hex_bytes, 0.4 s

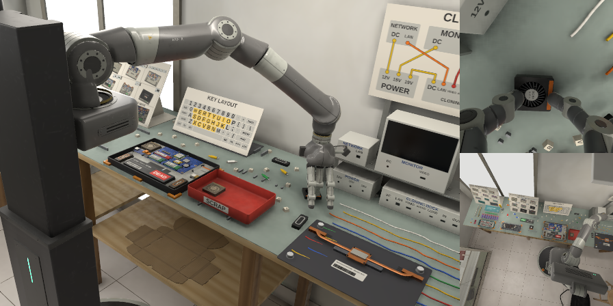R 324 730 1231, 0 100 0, 3 0 -100, 32, tips 0 -30 176, 30 115 165, 0 26 178, -30 115 165. Base. Camera 768, 2 45 89, 100 -6 0

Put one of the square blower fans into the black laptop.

6F679C57080680B649E2780080080080078D84880080080080078D848800800800
